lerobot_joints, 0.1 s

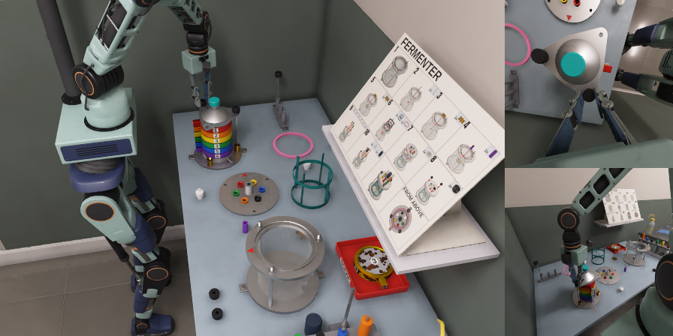R joints 44 34 78 135 -46 49 -48, 328 126 206, -1 0 -100, -90 -43 1, 25. Torso joints 430. Base. Camera 235 -1204 1065, 15 73 -67, 98 -20 0
{"j1.pos": 44.0, "j2.pos": 33.7, "j3.pos": 78.4, "j4.pos": 134.7, "j5.pos": -46.2, "j6.pos": 48.6, "j7.pos": -48.4, "grip.pos": 18, "t1.pos": 430.1, "forward.pos": 0.0, "left.pos": 0.0, "turn_left.pos": 0.0}

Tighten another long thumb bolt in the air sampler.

{"j1.pos": 40.8, "j2.pos": 27.9, "j3.pos": 72.8, "j4.pos": 134.7, "j5.pos": -39.8, "j6.pos": 44.1, "j7.pos": -24.5, "grip.pos": 0, "t1.pos": 430.9, "forward.pos": 0.1, "left.pos": 0.0, "turn_left.pos": 0.0}
